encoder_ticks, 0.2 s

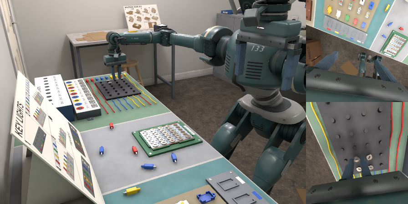R joints 88 84 -83 78 -92 95 -89, 399 -585 45, -1 -1 -100, 99 -12 0, 20. L joints 144 44 -122 75 -56 108 -154, 456 322 307, 0 0 -100, 0 -100 0, 110. Torso joints 251. Base. Camera 950 663 501, -48 -77 -41, -84 54 -3
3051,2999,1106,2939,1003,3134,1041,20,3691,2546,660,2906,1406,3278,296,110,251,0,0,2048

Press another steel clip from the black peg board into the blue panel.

3058,2999,1126,3029,1011,3164,1159,0,3691,2547,660,2905,1406,3278,296,110,251,0,0,2048
